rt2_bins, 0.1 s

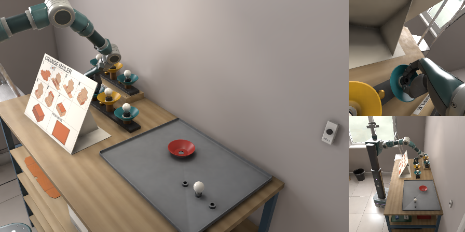R 180 -622 73, 0 1 -100, 60 80 1, 22, tips 9 28 123, 24 63 125, 6 66 125, -9 40 59, -21 39 53. Base. Camera -1243 -322 787, 76 -40 -52, -45 -89 3

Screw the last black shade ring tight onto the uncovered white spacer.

0 128 128 128 129 128 104 236 129 124 130 128 130 129 128 130 129 128 128 128 128 129 127 128 128 128
